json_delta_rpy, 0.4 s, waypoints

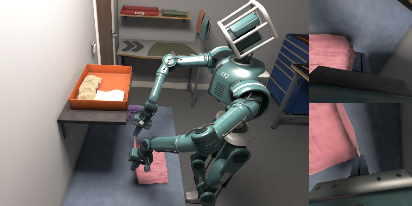R 548 8 109, 39 12 -92, 92 -5 38, 2. L 546 259 109, 38 -9 -92, 92 3 38, 2. Base. Camera 506 1023 1028, -5 -83 -56, -100 2 6

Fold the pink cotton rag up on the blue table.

{"right": {"position": {"x": -34.9, "y": -0.3, "z": 3.2}, "rotation": {"roll": 0.0, "pitch": 0.5, "yaw": 0.0}, "grip": 0.01}, "left": {"position": {"x": -35.2, "y": -0.7, "z": 3.8}, "rotation": {"roll": 0.0, "pitch": 0.1, "yaw": 0.0}, "grip": 0.00}, "base": {"forward": -0.1, "left": 0.1, "turn_left": 0.0}}
